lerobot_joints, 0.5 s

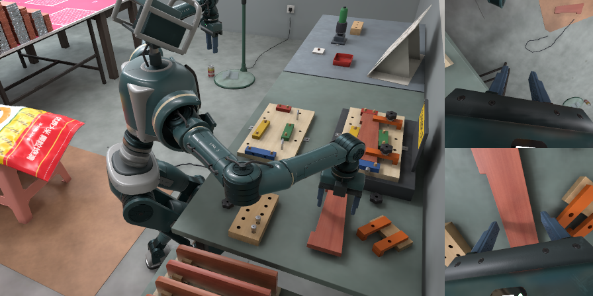R joints 117 85 -116 92 -88 90 -40, 396 -523 834, 0 -1 -100, 73 -68 0, 83. L joints 131 78 -103 111 -71 112 -134, 351 379 991, 0 0 -100, -17 98 0, 41. Torso joints 253. Base. Camera -154 -1099 1605, 27 75 -60, 93 -36 -3
{"right_j1.pos": 116.6, "right_j2.pos": 84.7, "right_j3.pos": -116.4, "right_j4.pos": 91.9, "right_j5.pos": -87.9, "right_j6.pos": 90.0, "right_j7.pos": -40.5, "right_grip.pos": 75, "left_j1.pos": 131.2, "left_j2.pos": 77.5, "left_j3.pos": -103.2, "left_j4.pos": 111.3, "left_j5.pos": -71.2, "left_j6.pos": 112.0, "left_j7.pos": -133.6, "left_grip.pos": 38, "t1.pos": 253.1, "forward.pos": 0.0, "left.pos": 0.0, "turn_left.pos": 0.0}

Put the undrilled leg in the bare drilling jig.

{"right_j1.pos": 114.6, "right_j2.pos": 84.9, "right_j3.pos": -117.2, "right_j4.pos": 92.9, "right_j5.pos": -88.6, "right_j6.pos": 87.6, "right_j7.pos": -39.8, "right_grip.pos": 75, "left_j1.pos": 131.2, "left_j2.pos": 77.5, "left_j3.pos": -103.2, "left_j4.pos": 111.3, "left_j5.pos": -71.2, "left_j6.pos": 112.0, "left_j7.pos": -133.6, "left_grip.pos": 38, "t1.pos": 253.1, "forward.pos": 0.0, "left.pos": 0.1, "turn_left.pos": 0.0}
